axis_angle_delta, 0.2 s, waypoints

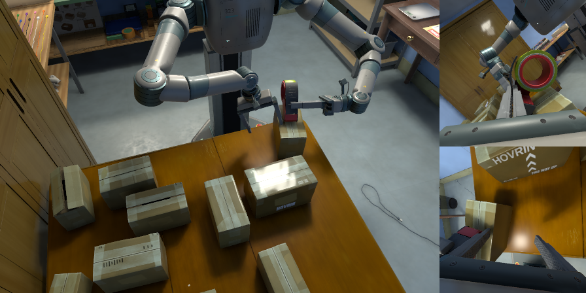R 462 -10 126, 9 31 -95, -24 -91 -32, 122. L 467 103 211, -25 -97 1, -82 21 -54, 3. Base. Camera 1297 -394 1085, -63 14 -77, 27 96 -4

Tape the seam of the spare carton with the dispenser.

right position: 0.0 -0.2 -0.3; rotation: -0.95 0.30 -0.04 1.2; gripper: 12.2
left position: -3.8 1.0 -0.5; rotation: 0.52 0.75 -0.42 1.1; gripper: 0.0
base: 0.0 0.0 0.0
